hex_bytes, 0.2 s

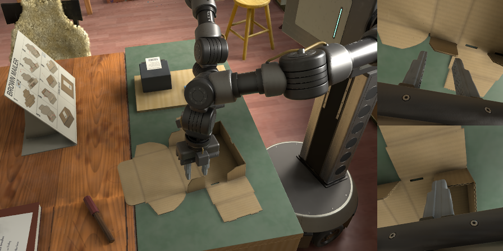R 29 843 905, 0 100 0, 94 0 33, 0. L -11 814 663, -6 100 -3, 94 7 34, 40. Base. Camera 1670, -3 69 73, 100 4 0

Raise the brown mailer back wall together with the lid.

800800800800800800FFF8148148AF81380483EA25800800800
